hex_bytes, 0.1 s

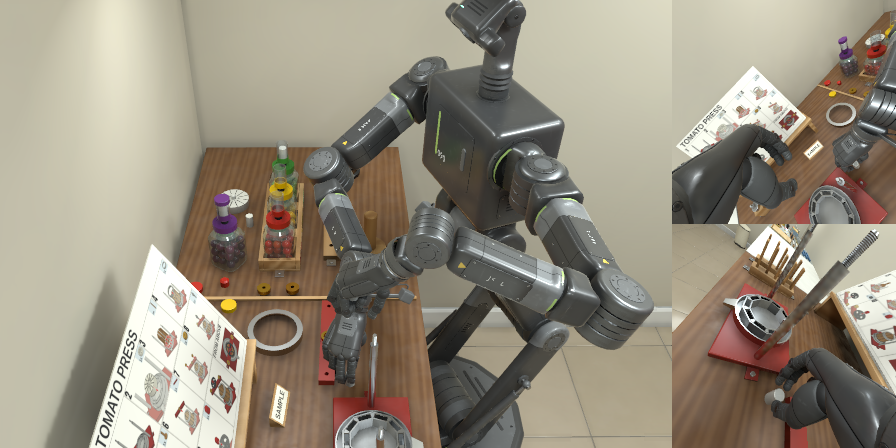R 34 1149 929, 0 100 0, -34 0 -94, 20, tips 15 30 125, 24 65 126, 6 65 126, -10 40 66, -21 38 59. L 44 858 826, 0 100 0, 97 0 -24, 26, tips 14 -26 124, 24 -67 125, 6 -67 125, -10 -40 66, -22 -39 60. Base. Camera 1191, 0 63 78, 100 0 0

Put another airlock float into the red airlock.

7FC802809800800800E3B8008198008007EA8008007EA800800800800800800800800800800800800800BA2800800800800800800800800800800800800800800800800800800
